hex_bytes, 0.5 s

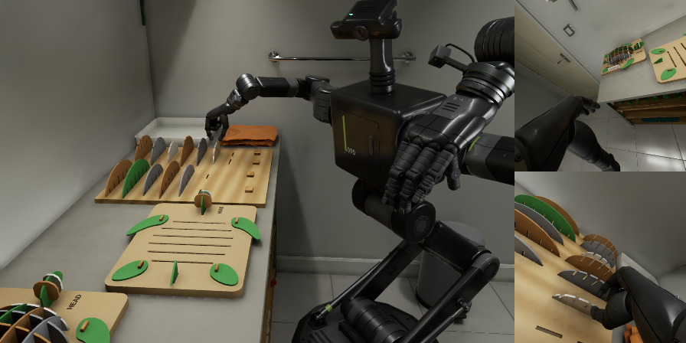R -156 470 1487, -9 100 2, -98 -9 17, 9, tips 15 30 124, 15 64 126, 6 44 75, -10 40 66, -21 39 60. L 233 252 543, 0 100 0, 90 0 43, 96, tips 15 12 123, 21 -106 124, 4 -106 125, -13 -107 122, -28 -104 102. Base. Camera 1362, 0 38 93, 100 1 0

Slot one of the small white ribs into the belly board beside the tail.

7E77E7944800800800FFF80482180080A7B8803800800800800800800800800800800800800800800800000800800800800800800800800800800800800800800800800800800
